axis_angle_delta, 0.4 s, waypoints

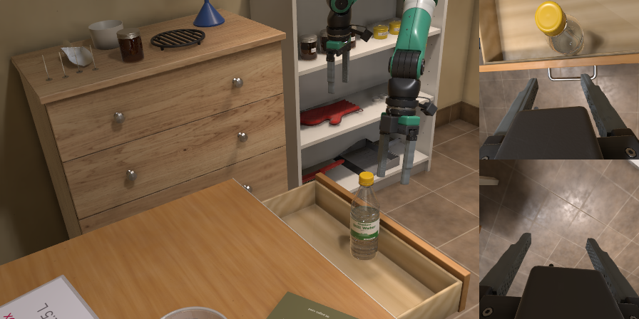R 275 11 861, 0 0 -100, 0 -100 0, 80. L -28 354 819, -7 35 -94, 90 -39 -21, 62. Base. Camera -391 1366 1480, 54 -68 -50, -81 -58 -8

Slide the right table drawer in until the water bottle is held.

right position: 0.0 0.0 -5.6; rotation: 0.65 -0.76 0.01 0.4
left position: -0.3 -0.5 -6.0; rotation: -0.56 0.76 -0.34 2.3
base: 0.0 0.0 0.0
